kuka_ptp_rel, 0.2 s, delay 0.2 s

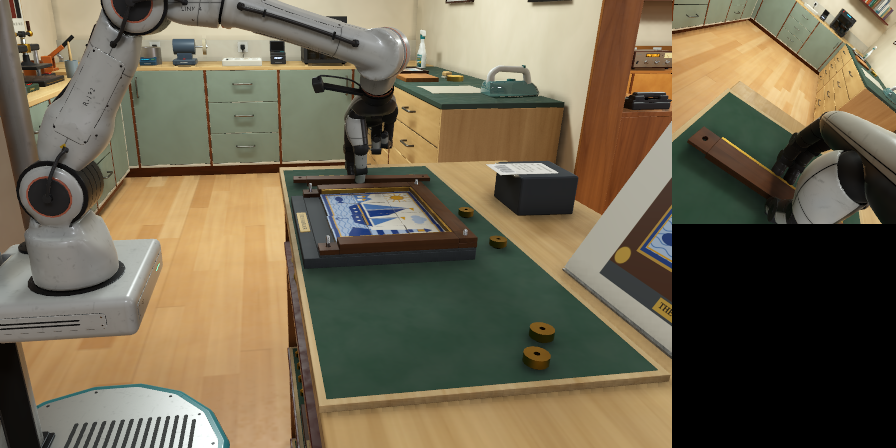R joints 2 23 84 12 91 -127, 625 117 30, 1 0 -100, 5 100 1, 27, tips 22 42 177, 33 90 178, 9 90 178, -14 57 92, -30 56 82. Torso joints 330. Base. Camera 428 -999 346, 12 93 -36, 99 -13 1

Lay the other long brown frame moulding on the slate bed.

PTP_REL {A1 -0.01, A2 -0.22, A3 -0.38, A4 -0.32, A5 0.58, A6 0.15}
GRIP(11.2)
SET_middle({middle_x 0.0, middle_y -0.9, middle_z 0.3})
SET_ring({ring_x 0.2, ring_y 0.4, ring_z -2.7})
SET_little({little_x 0.0, little_y 0.0, little_z -0.9})
